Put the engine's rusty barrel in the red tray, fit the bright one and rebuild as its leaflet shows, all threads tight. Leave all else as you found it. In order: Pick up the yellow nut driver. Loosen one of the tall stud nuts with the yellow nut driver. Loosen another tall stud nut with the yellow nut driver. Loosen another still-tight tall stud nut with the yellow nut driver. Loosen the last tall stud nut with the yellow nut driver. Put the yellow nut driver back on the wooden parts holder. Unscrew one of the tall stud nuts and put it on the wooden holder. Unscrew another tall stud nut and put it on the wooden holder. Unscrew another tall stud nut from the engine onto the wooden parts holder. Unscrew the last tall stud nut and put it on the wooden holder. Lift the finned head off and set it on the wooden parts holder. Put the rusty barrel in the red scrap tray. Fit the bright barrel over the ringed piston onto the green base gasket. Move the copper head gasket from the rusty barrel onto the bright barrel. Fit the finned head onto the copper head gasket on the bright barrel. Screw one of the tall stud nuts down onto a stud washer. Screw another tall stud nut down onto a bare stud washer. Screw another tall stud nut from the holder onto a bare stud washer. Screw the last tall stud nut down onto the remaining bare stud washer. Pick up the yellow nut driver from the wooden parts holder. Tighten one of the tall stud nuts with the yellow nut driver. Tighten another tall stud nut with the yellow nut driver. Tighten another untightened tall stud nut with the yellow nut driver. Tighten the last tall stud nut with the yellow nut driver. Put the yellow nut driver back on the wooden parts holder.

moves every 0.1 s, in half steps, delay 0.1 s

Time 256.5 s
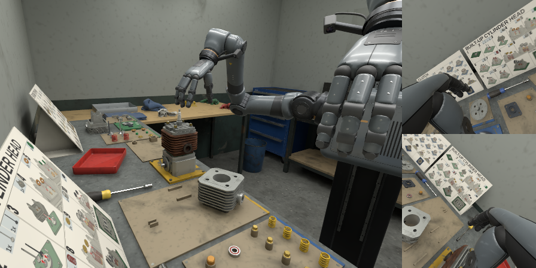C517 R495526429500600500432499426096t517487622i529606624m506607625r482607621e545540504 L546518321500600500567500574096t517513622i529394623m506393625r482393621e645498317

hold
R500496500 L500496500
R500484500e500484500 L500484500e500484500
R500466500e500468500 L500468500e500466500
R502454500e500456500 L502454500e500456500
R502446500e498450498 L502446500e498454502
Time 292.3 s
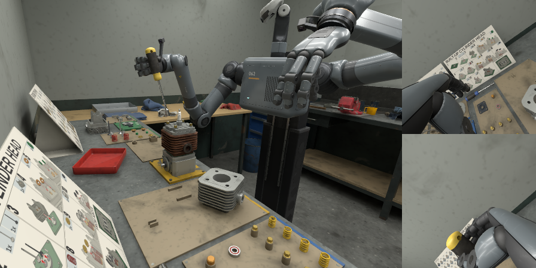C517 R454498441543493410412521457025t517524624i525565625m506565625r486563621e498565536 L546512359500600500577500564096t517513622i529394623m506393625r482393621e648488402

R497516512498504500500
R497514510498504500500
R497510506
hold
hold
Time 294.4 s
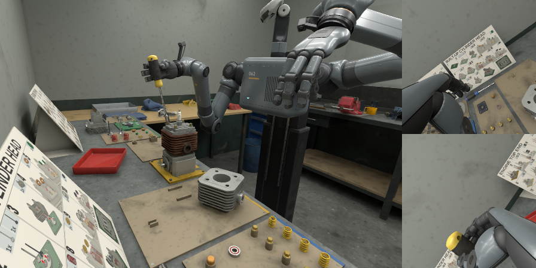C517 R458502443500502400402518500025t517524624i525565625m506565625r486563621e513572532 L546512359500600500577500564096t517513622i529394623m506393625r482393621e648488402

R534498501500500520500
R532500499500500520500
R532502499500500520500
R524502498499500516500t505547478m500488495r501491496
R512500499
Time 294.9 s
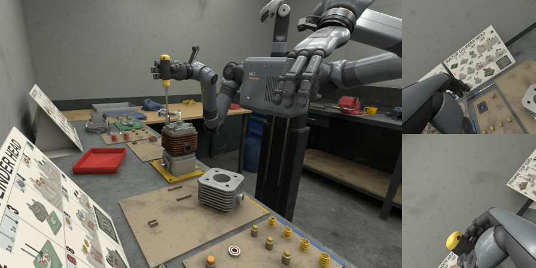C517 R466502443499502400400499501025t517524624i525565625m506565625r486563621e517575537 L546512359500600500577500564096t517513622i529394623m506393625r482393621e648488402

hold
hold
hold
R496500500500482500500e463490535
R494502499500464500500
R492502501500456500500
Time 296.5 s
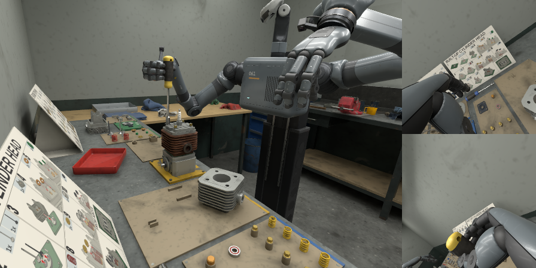C517 R465502442578501437437498422025t517523624i525564625m506565624r486563620e485553554 L546512359500600500577500564096t517513622i529394623m506393625r482393621e648488402

R500500502500504502500
R502496504
R502490502
R500486498
R498484498
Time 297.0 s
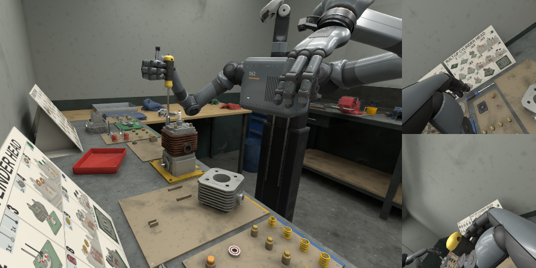C517 R466501443579502438438498421025t516523624i525564625m506565624r486563620e484552554 L546512360500600500577500564096t517513622i529394623m506393625r482393621e648488402

R500486500
R500492500500502498500
R499496492502510496500
R496498480503518492500
R493502466505528484500
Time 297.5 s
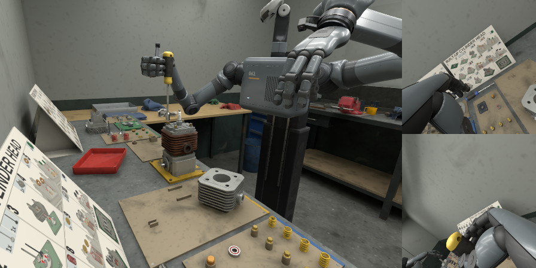C517 R465499441576501435435500424025t516523624i525564625m506565624r486563620e483551554 L546512359500600500577500564096t517513622i529394623m506393625r482393621e648488402

R492504456504538480500
R495506460504542478500e517524483
R498508470504542480500
R498508480503532484500
R499504488501522488500t508548477
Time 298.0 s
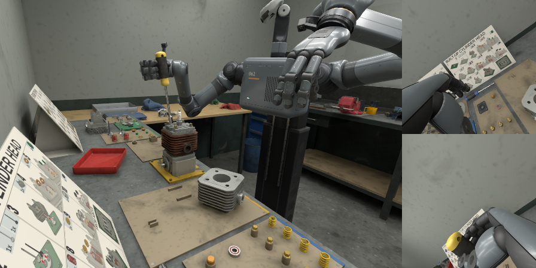C517 R462500431549493413415516450025t516523624i525564625m506565624r486563620e488557550 L546512359500600500577500564096t517513622i529394623m506393625r482393621e648488402

R500502494
hold
hold
hold
R500500500500500498500
R498504502500502496500
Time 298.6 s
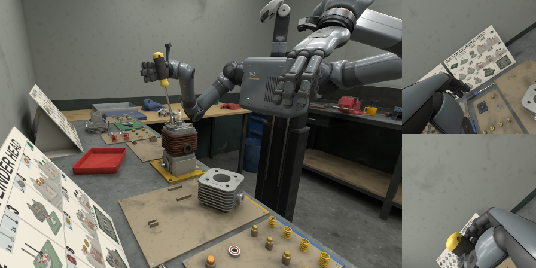C517 R462501430543492410412520456025t516523624i525564625m506565624r486563620e490559547 L546512359500600500577500564096t517513622i529394623m506393625r482393621e648488402

R497506506501502494500
R499506506
R500504502500500498500
R502504500
R502502500500502500500
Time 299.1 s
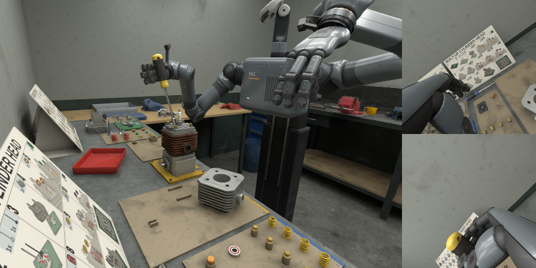C517 R461502431542490410413523457025t516523624i525564625m506565624r486563620e491560548 L546512359500600500577500564096t517513622i529394623m506393625r482393621e648488402

R504500502504514500500
R508500503508528499500
R512498503508536501500
R514498501508536501500
R512500501508536499500
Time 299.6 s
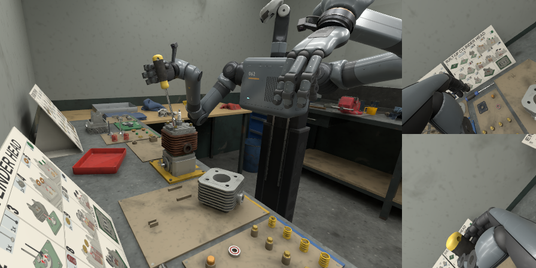C517 R462503431522496403406524477025t516523624i525564625m506565624r486563620e497565540 L546512359500600500577500564096t517513622i529394623m506393625r482393621e648488402

R512500501508534501500
R522498502505522508500
R532494501499508516500
R534498501500502520500
R534500501500500520500
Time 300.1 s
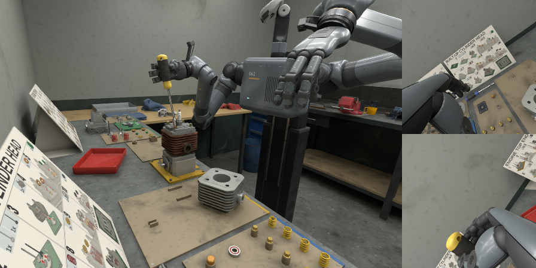C517 R467502431503500400401516497025t516523624i525565625m506565624r486564620e501567536 L546512359500600500577500564096t517513622i529394623m506393625r482393621e648488402

R532500499500500520500
R530502499500500520500t509548476
R518500500499500512500
hold
R502498500
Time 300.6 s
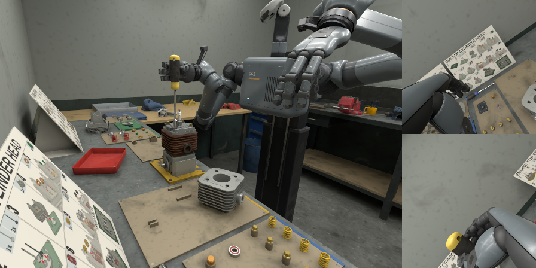C517 R474502431502501400400501498025t517523624i525565625m506565624r486563620e503569539 L546512359500600500577500564096t517513622i529394623m506393625r482393621e648488402

hold
hold
R498500498500480500500
R494502499500462500500
R490502501500458498500e449466560
R490500501500456498500
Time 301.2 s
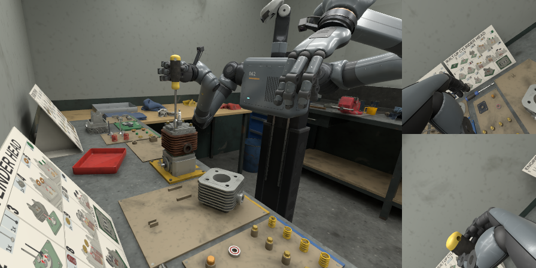C517 R474502431516501401401500484025t517524624i525565625m506565624r486563620e499567544 L546512359500600500577500564096t517513622i529394623m506393625r482393621e648488402

R494502497500456498500
R494502497502456498500m500489496r500494498
R496504496502454500500
R496506496502454500500e421364569
R492506499502462498500
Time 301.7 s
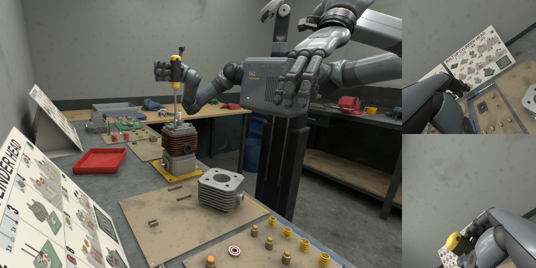C517 R474502430557500418418499443025t517523624i525565625m506565624r486563620e479542563 L546512359500600500577500564096t517513622i529394623m506393625r482393621e648488402

R488506499504472496500e456386532
R490506497504478498500e478440504
R496502496504476500500e494500476
R498500496502466500500
R498500496500466500500
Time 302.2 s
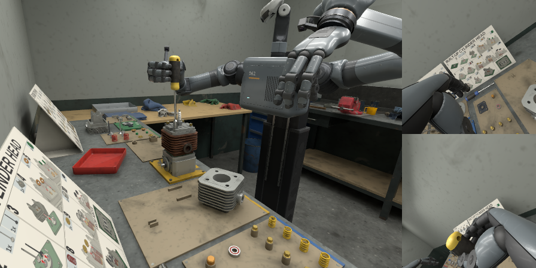C517 R473502430576501435435501424025t517523624i525565625m506565624r486564620e473533561 L546512359500600500577500564096t517513622i529394623m506393625r482393621e649487402

R500500500500486500500
R502498502502506500500
R504494504
R502488504
R500482502
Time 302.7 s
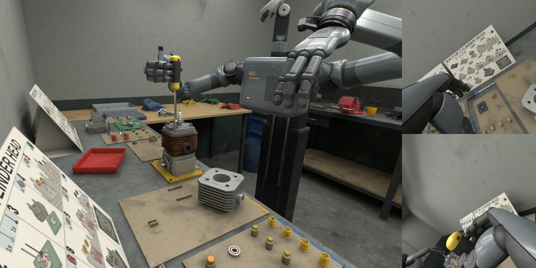C517 R473502430581501441441500419025t517524624i525565625m506566624r486564620e473533559 L546512359500600500577500564096t517513622i529394623m506393625r482393621e648487402

R500482500
R500488500
R500494502502504498500
R502496504503510494500
R504498506503516492500
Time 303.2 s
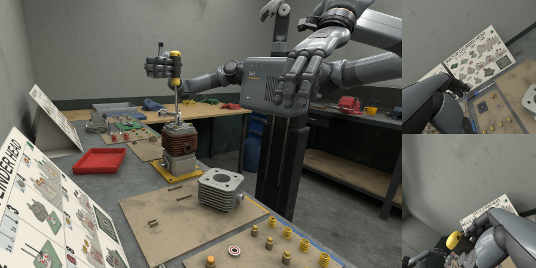C517 R473499430579500439439502421025t518524624i525565625m506565624r486563620e473530561 L546512359500600500577500564096t517513622i529394623m506393625r482393621e648487402

R505502508503520490500
R507502511505522486500e500458544
R509500513505522486500e508498529
R511504517505526484500
R506508526504532482500t506547477r500495498
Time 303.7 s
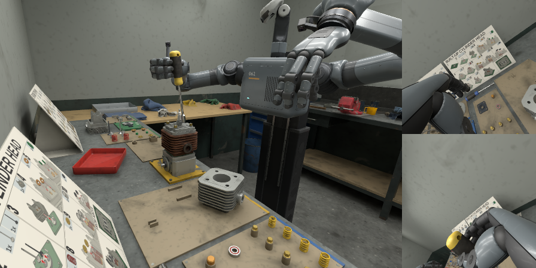C517 R474499432566495425426512434025t518524624i525565625m506565624r486563620e475529570 L546512359500600500577500564096t517513622i529394623m506393625r482393621e648488402

R496508528502532482500
R494506523503524486500
R497504512501512492500
R498502504
hold
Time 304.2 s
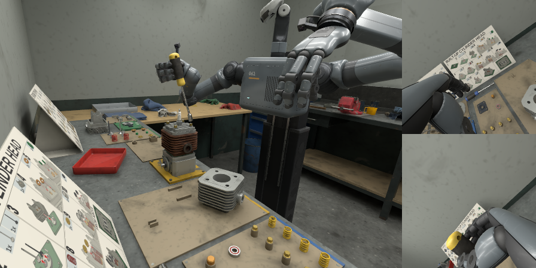C517 R474500437549491413416523450025t517524624i525565625m506566624r486563620e482543569 L546512359500600500577500564096t517513622i529394623m506393625r482393621e648488402

hold
hold
R502502504498510502500
R505506508496522502500
R505506508498520502500
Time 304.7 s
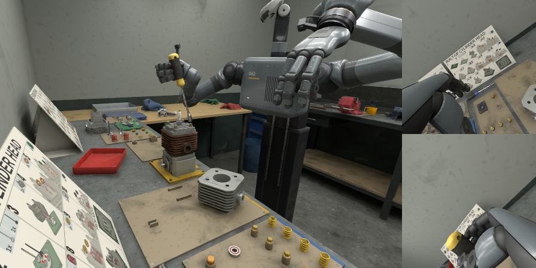C517 R473501438544490411414522455025t517524624i525565625m506566624r486563620e485550567 L546512359500600500577500564096t517513622i529394623m506393625r482393621e648488402

R502506504
hold
R500504500
R504502500502510500500
R508500501506526500500
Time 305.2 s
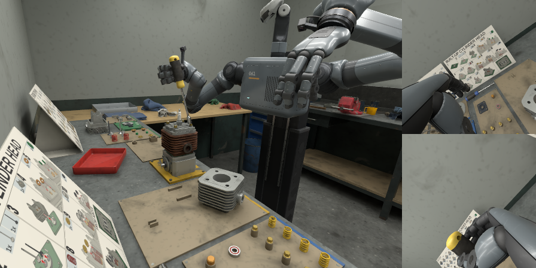C517 R474502438539490408411521460025t517524624i525565625m506566624r486563620e487552566 L546512359500600500577500564096t517513622i529394623m506393625r482393621e648488402

R512500503508534499500
R512500501508536499500
R512500499508536499500
R512500499510536499500
R518496500506526505500
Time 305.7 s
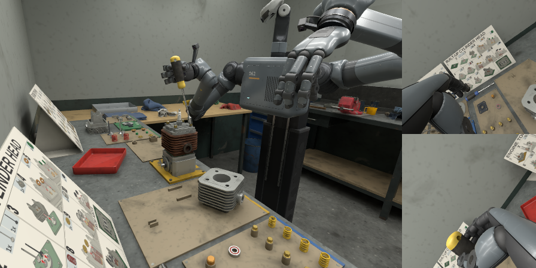C517 R475503439507498400403523492025t517524624i525565625m506566624r486563620e491560550 L546512359500600500577500564096t517513622i529394623m506393625r482393621e648488402

R528496500501510516500
R534496501500502520500
R534498501500500520500t506547477m500487495r500495499
R532502499500500520500
R530502498500500520500
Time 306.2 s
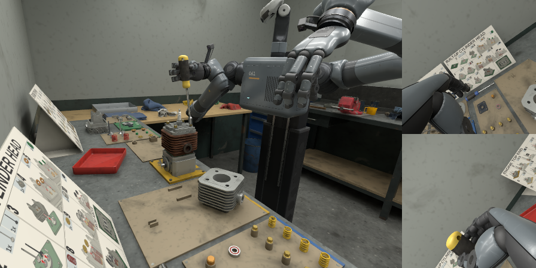C517 R483501439499499400400508501025t517524623i525566625m506566624r486564620e492561549 L546512360500600500577500564096t517513622i529394623m506393625r482393621e648488402

R522502498501500516500
hold
hold
R496500498500482500500
R492502497500464500500e485480561
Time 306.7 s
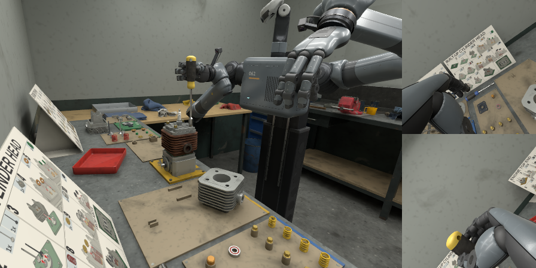C517 R487502438501500400400499499025t517524623i525566625m506566624r486564620e491560552 L546512359500600500577500564096t517513622i529394623m506393625r482393621e648488402

R490500499498456500500e480468572
R492500501498456500500e478458568
R492500499500456500500e471446563
R492502495500456500500e465430559
R492502495500454500500
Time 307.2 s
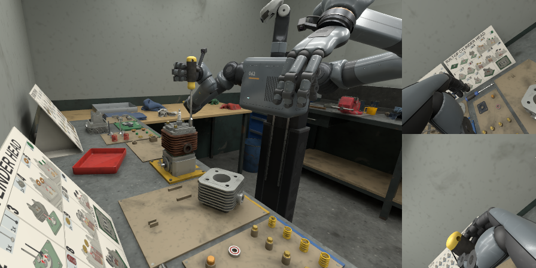C517 R486502438539500408408499461025t517523624i525565625m506565624r486563620e484548569 L546512360500600500577500564096t517513622i529394623m506393625r482393621e648488402

R494502495500454500500
R494504495500454498500
R493504493500456498500
R487502493500462500500e466332503
R486500495500466500500e477358484
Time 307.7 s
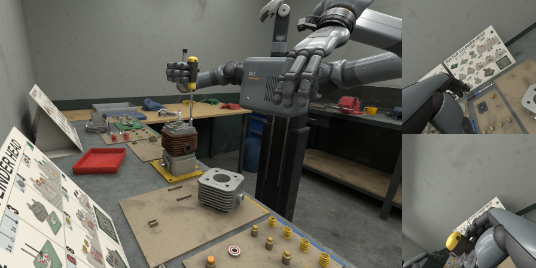C517 R487502437570499429429499430025t517524624i525565625m506565624r486563620e475521576 L546512360500600500577500564096t517513622i529394623m506393625r482393621e648488402

R488500499502478500500
R494500502502498500500
R500498506500510500500
R502492506
R502488500
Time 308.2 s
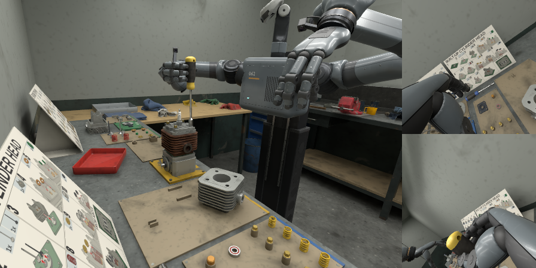C517 R485502437578499438438500422025t517524624i525565625m506566624r486564621e473504575 L546512359500600500577500564096t517513622i529394623m506393625r482393621e648488402

R500484498
R500486498e500482502
R500490500
R498494502500496500500
R490496503504488498500
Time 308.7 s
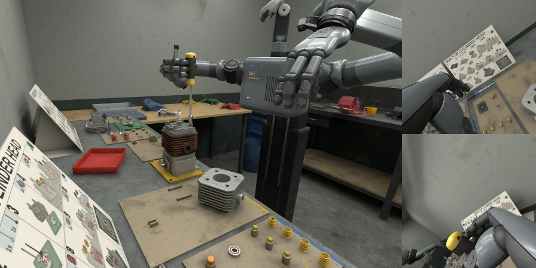C517 R485499437579499438438499421025t517524624i525565625m506566624r486564621e472500575 L546512359500600500577500564096t517513622i529394623m506393625r482393621e648487402

R480496502505478494500
R470496501507468491500
R466500501511460489500
R462504497515454487500
R461510495515452489500
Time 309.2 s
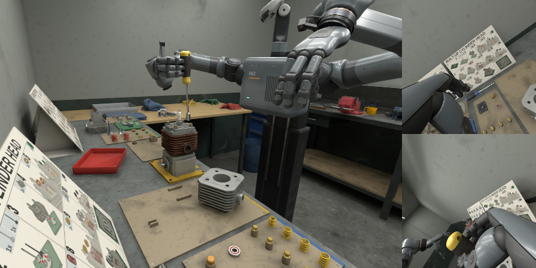C517 R479498438592496462462510408025t516524623i525565625m506566624r486564621e469490562 L546512359500600500577500564096t517513622i529394623m506393625r482393621e648487402

R463512491513456489500
R471510490509464489500
R481506494505476494500e499496438
R492502497504486498500e503488462
R498498500
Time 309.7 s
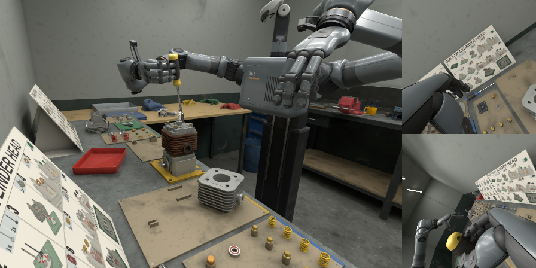C517 R471501438599490493495521402025t516524623i525565625m506566624r486564621e467490543 L546513359500600500577500564096t517513622i529394623m506393625r482393621e648488402

hold
hold
hold
hold
hold
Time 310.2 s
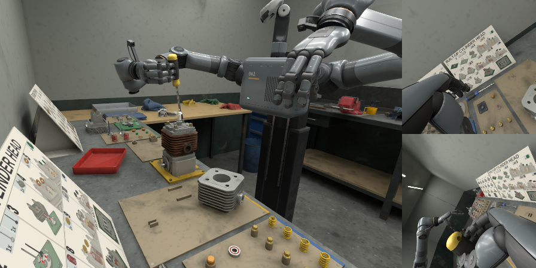C517 R471501438599490494496521402025t516524623i525565625m506566624r486564621e467490542 L546512359500600500577500564096t517513622i529394623m506393625r482393621e648488402

hold
hold
hold
R504498502502504500500
R506498503506506500500e503480516
R504496504504506500500
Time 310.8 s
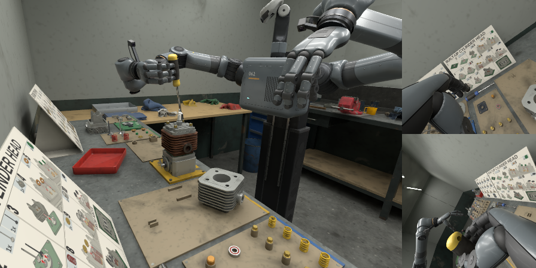C517 R472501438599490491494523403025t516524623i525565625m506566624r486564621e467489544 L546512359500600500577500564096t517513622i529394623m506393625r482393621e648488402

hold
hold
R500500500t508547477r500494498
R500502500
R500504502500498500500
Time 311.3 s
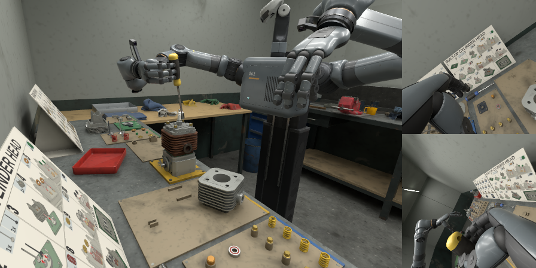C517 R472501438599490490492523403025t517524623i525565625m506566624r486564621e468488545 L546512359500600500577500564096t517513622i529394623m506393625r482393621e648488402

R498506502
R498506502
R500506500
hold
R502502502502502502500
